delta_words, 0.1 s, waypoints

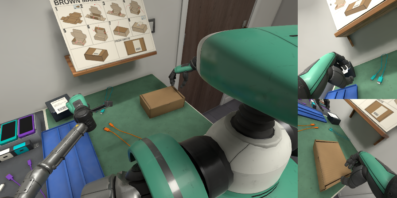R 147 523 753, -13 99 0, -93 -12 36, 34, tips 15 21 124, 21 70 125, 4 69 125, -13 70 122, -28 71 109. L -318 517 579, -23 79 57, 54 59 -60, 29, tips 15 -25 125, 21 -69 126, 4 -69 126, -12 -70 122, -27 -72 109. Base. Camera 1502, -1 64 77, 100 2 0

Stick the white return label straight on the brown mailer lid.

R right 15 away 30 tipaway 3 ccw 14 tipleft 5 close 11t500506500i500493500m500493500r500492500l500494500 L left 80 down 20 near 10 tipaway 5 ccw 7 tipleft 16 close 1t500500500r500500500l500500500 B500500500
